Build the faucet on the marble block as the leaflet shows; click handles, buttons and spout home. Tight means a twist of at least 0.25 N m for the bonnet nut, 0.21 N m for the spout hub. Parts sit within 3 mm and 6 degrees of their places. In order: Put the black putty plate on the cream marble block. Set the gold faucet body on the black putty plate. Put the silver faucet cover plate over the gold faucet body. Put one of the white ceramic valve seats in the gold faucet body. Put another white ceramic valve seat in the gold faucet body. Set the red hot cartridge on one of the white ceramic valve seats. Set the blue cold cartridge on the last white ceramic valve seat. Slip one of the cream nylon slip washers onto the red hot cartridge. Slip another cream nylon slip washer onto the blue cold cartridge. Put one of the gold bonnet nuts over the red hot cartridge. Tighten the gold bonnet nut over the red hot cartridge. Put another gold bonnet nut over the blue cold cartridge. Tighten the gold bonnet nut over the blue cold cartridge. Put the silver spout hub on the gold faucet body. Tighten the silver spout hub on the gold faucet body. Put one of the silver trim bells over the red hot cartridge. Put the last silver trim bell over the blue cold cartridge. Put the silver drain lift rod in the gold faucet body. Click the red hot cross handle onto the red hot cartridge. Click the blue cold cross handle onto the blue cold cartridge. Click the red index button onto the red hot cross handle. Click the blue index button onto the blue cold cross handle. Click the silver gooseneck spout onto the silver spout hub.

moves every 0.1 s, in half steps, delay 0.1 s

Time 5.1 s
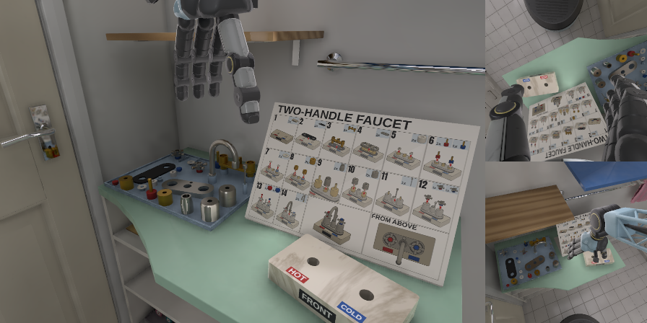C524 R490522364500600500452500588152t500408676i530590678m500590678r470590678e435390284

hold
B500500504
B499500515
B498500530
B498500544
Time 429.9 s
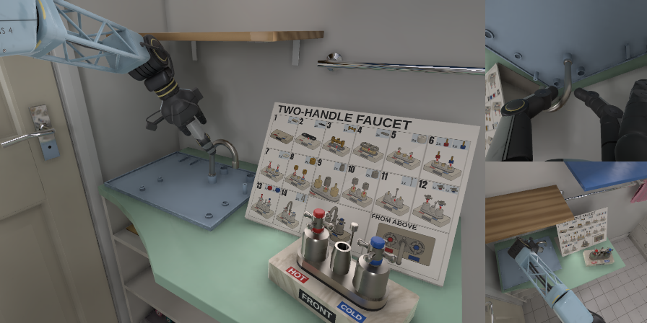C524 R474573449546586524464493593029t500473676i530622660m500525678r470624657e414497322

R506516502
hold
hold
hold
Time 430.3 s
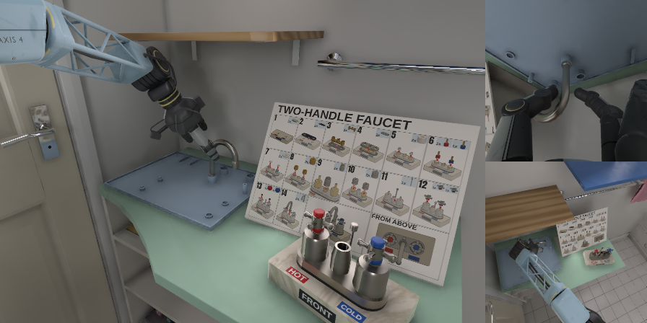C524 R474578451547585525462494592029t500473676i530622660m500525678r470624657e415498324

hold
R503510499
R503518499
R502520501
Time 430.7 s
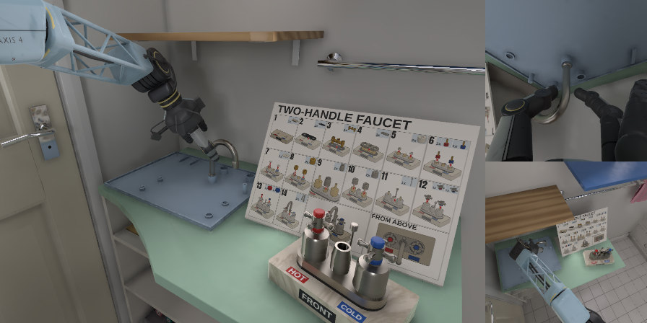C524 R475580451547585525462494592029t500473676i530622660m500525678r470624657e415498324

R500516500
R500512500
R500508500
hold
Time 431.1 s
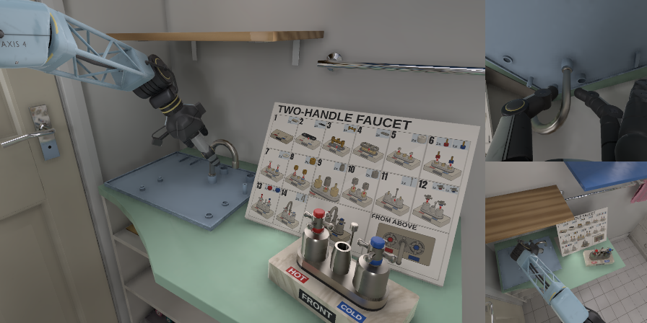C524 R475582451547585525462494592029t500473676i530622660m500525678r470624657e415498325

hold
Rt500502500i500503497m500498500
Rt500505500m500495500
Rt500505500
Rt500505500m500495500
Rt500505500m500495500
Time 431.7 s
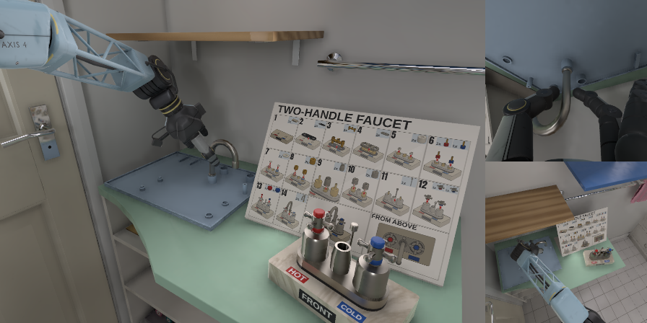C524 R475583451547585525462494592021t500477676i530621660m500521678r470624657e415498325

Rt500505500m500495500
Rt500505500m500495500
Rt500505498i500503497m500493497
Rt500515493i500500499m500476489r500496503
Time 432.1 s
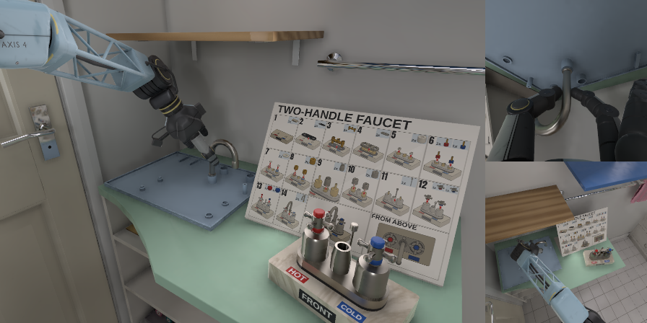C524 R475583451547585525462494592014t500481676i530621660m500518679r470624657e415498325

Rt500525487i500497503m500462478r500493506
Rt500528485i500494505m500458475r500492506
Rt500528486i500494505m500458475r500492506
Ri500493505r500492506
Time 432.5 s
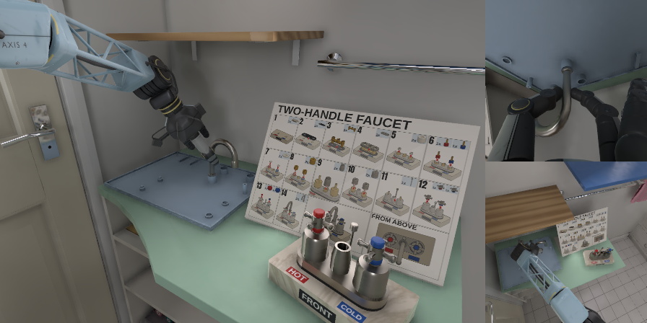C524 R475583451547585525462494592010t500483675i530616665m500516677r470617663e415498325

Ri500495504r500492505
Ri500496503r500492505
R501496498r500492505
R500480500r500492505
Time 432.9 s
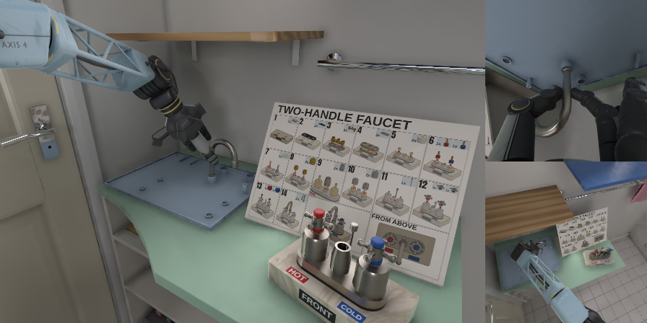C524 R475583451547585525462494592010t500483675i530610669m500516677r470608669e415498325

R499462497500502500500r500492505
R501454492500504500500
R503456484499506502500
R509462465501512504500
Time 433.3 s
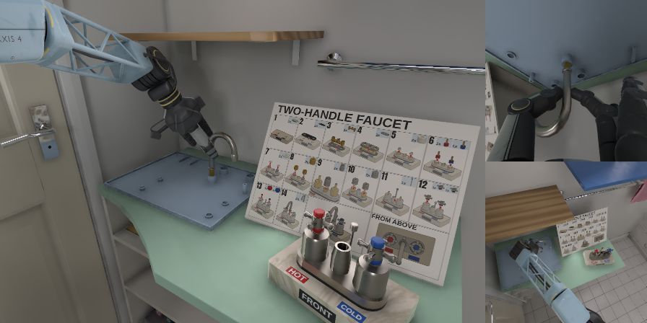C524 R475575450547585524463494593010t500483675i530608670m500516677r470599675e414497323

R516466444502518507500
R524468422501526509500
R528470410501532511500
R532472405500534513500
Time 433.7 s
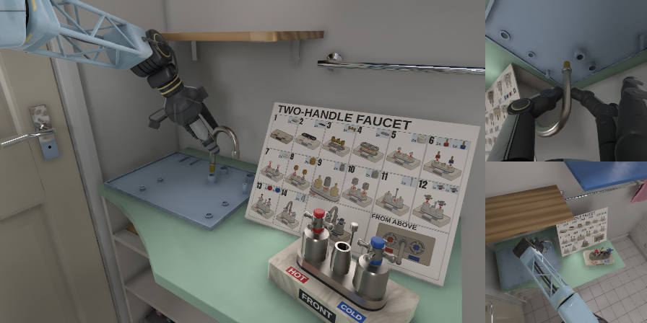C524 R479568436546587518479491597010t500483675i530608670m500516677r470598675e412493313

R534470406498534512500
R535470406497536509500
R537472409497538509500
R538472411497538509500
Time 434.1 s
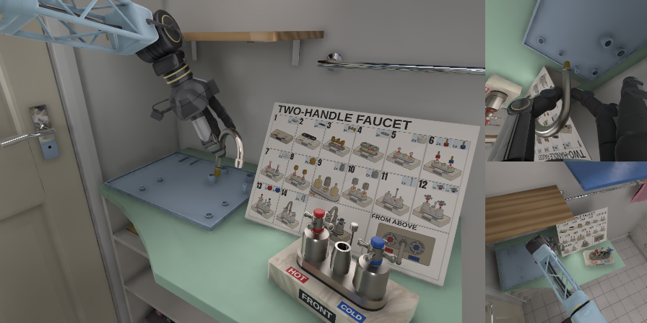C524 R486562415542591507505490599010t500483675i530608670m500516677r470598675e411490305

R542472413495536509500
R542472413493536508500
R543474415493538508500
R544474418494538506500
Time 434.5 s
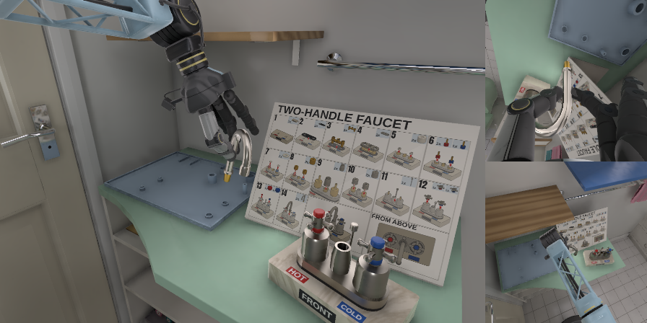C524 R493557398537593496529493595010t500483675i530608670m500516677r470598675e411489302

R546476418492538504500
R547478421491536503500
R549478423491536501500
R548480425489538501500
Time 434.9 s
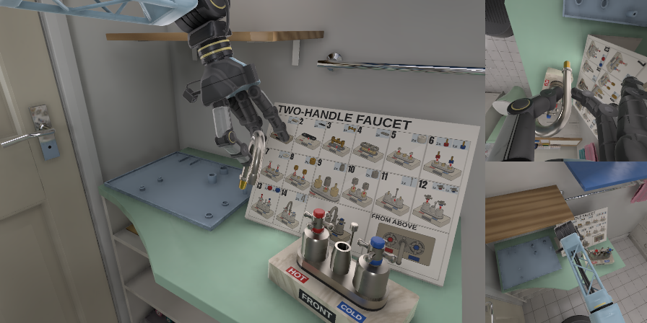C524 R504551378529594481557499582010t500483675i530608670m500516677r470598675e414490300

R549482428490538499500
R551486430490536499500
R550486432488536498500
R550492439489536496500
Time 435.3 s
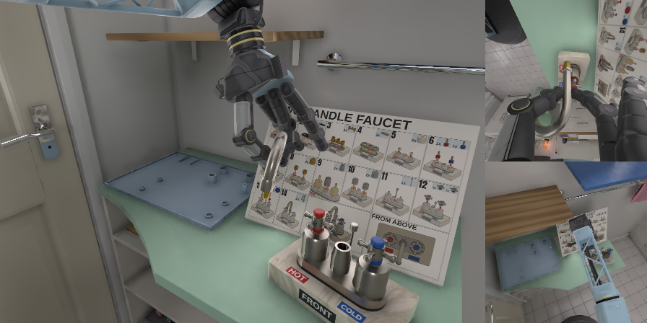C524 R513548364523592470575503566010t500483675i530608670m500516677r470598675e418491302

R552498446489536494500
R554502451487534494500
R554512463487534494500
R551518473487532494500
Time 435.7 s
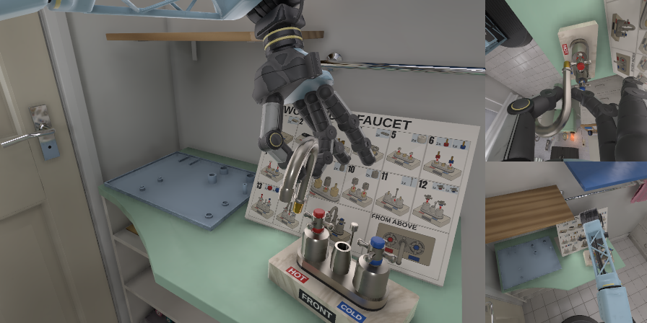C524 R526547351515588456592504540010t500483675i530608670m500516677r470598675e428496309

R547520484489528494500
R542524495491524495500
R535526497491520495500
R526526498493514496500
